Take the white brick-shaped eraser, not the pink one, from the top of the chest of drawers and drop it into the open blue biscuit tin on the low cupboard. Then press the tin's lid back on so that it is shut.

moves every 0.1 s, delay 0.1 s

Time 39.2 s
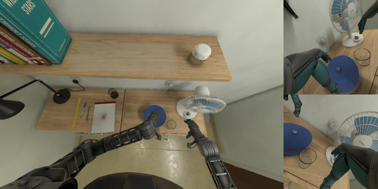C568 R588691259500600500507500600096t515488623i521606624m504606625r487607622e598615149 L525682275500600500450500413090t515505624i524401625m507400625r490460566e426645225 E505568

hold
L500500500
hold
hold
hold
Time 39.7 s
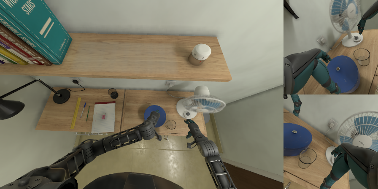C568 R588691259500600500507500600096t515488623i521606624m504606625r487607622e598615149 L525681275500600500450500413090t515505624i524401625m507400625r490460566e426645225 E505568

hold
hold
hold
hold
hold
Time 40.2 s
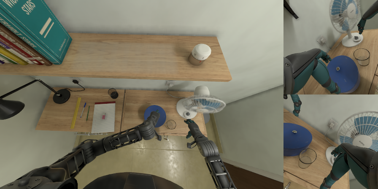C568 R588691259500600500507500600096t515488623i521606624m504606625r487607622e598615149 L525682275500600500450500413090t515505624i524401625m507400625r490460566e426645225 E505568

done
